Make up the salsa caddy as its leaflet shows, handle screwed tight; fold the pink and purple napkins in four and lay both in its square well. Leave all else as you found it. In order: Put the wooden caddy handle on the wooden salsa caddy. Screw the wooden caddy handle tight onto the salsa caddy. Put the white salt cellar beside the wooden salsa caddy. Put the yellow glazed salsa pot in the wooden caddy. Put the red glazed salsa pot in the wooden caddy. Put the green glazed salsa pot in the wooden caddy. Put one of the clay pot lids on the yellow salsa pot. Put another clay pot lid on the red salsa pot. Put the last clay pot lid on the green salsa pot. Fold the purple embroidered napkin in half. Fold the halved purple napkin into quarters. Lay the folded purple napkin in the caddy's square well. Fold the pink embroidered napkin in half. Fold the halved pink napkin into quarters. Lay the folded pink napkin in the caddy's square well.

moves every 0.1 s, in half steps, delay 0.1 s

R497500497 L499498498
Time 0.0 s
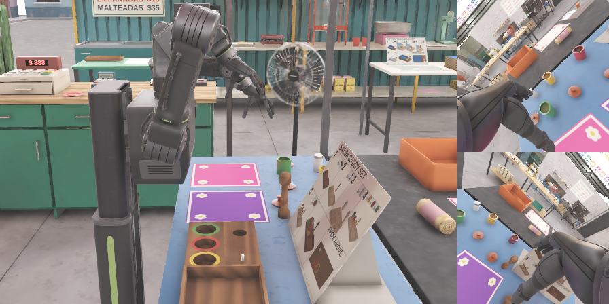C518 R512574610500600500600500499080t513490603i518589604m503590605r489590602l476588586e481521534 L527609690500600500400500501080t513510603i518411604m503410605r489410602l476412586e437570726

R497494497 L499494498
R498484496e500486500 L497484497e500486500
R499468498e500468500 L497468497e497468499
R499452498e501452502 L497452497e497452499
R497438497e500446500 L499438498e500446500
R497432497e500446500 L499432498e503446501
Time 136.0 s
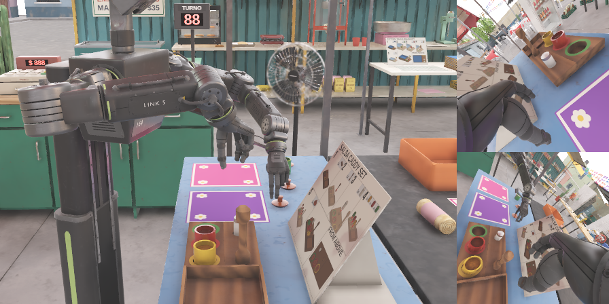C518 R501589505500600500563500578044t513511604i520567605m505568605r492534556l483533550e416552469 L534646599500600500498500600066t512500605i520421605m505421605r491466555l482468550e508581688

hold
L496500502
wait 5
L498500501
hold
hold
hold
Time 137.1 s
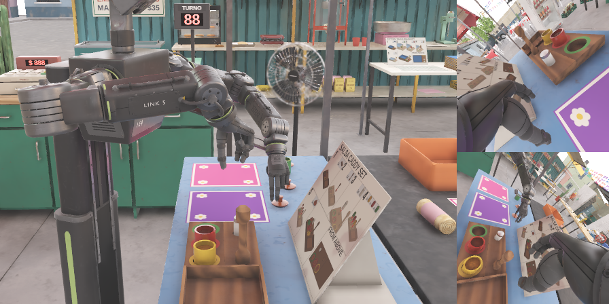C518 R501589505500600500562500578044t513511604i520567605m505568605r492534556l483533550e416552469 L534647599500600500498500600066t512500605i520421605m505421605r491466555l482468550e508581688

B500500501
B500498511
B500495527
B501492544
B501489557
B501488565
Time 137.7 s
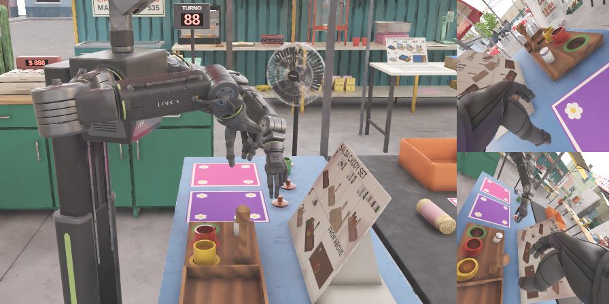C518 R507589510500600500557500582044t513511604i520567605m505568605r492534556l483533550e425552467 L533647606500600500491500600066t512500605i520421605m505421605r491466555l482468550e501581692

B501487569
L497498499 B501488567
B501489559
B501492546
B501495530
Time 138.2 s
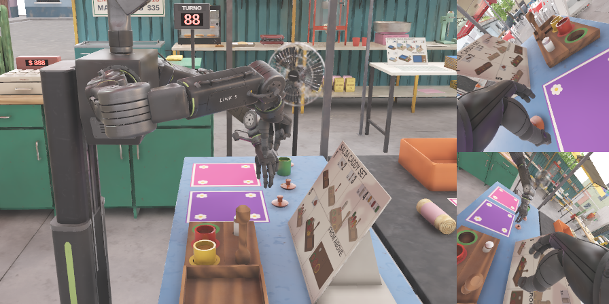C518 R525589527500600500536500593044t513511604i520567605m505568605r492534556l483533550e455552467 L527647627500600500468500595066t512500605i520421605m505421605r491466555l482468550e476581704

hold
hold
hold
hold
hold
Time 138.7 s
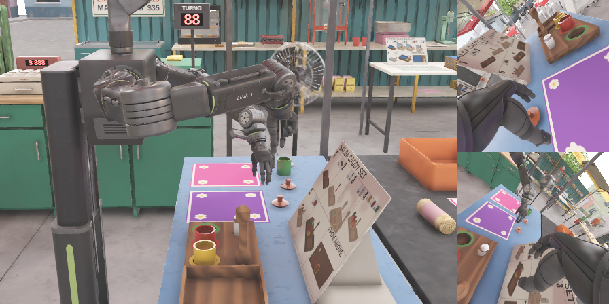C518 R528589532500600500531500595044t513511604i520567605m505568605r492534556l483533550e462552468 L526647632500600500463500593066t512500605i520421605m505421605r491466555l482468550e471581706

hold
L505496515500496500500t500503500i500497500m500497500
L511492535500492500500
L525486568500486500500
L534482594500480500500
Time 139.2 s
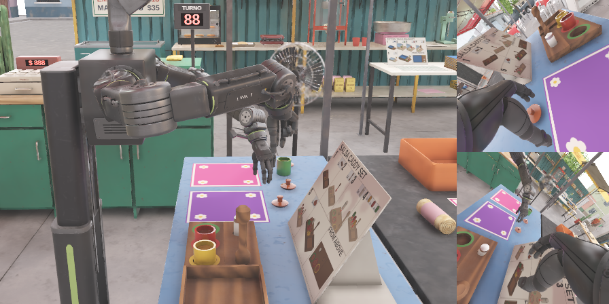C518 R528589532500600500531500595044t513511604i520567605m505568605r492534556l483533550e462552468 L527647635500600500461500592072t512503605i520419605m505419605r491466555l482468550e470581706

L543478614500476500500
L547476623500474500500
L551474628500472500500
L551474628500472500500
L550474629502472499500
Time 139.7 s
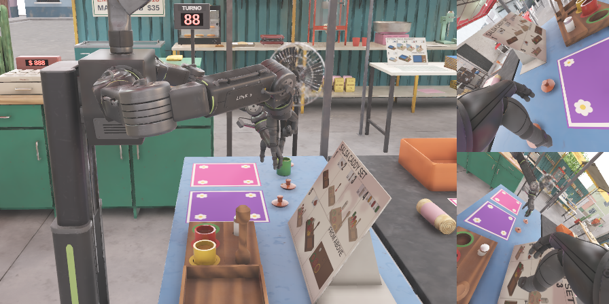C518 R528589532500600500531500595044t513511604i520567605m505568605r492534556l483533550e462552468 L537642658499600500445500584072t512503605i520418605m505419605r491466555l482468550e464577711

L549474627501472497500e494484507
L549474627501472497500
L549476627501472497500
L548484621502472499500
L543498610502476499500
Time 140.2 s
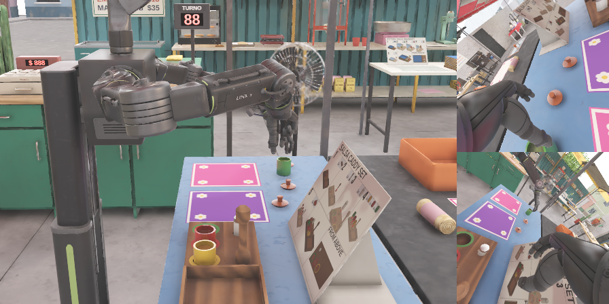C518 R528589532500600500531500595044t513511604i520567605m505568605r492534556l483533550e462552468 L548637685500600499430500571072t512503605i520418605m505419605r491466555l482468550e462575713

L532524584502480499500
L520544557
L510554528502492499500
L503550512
L501534502
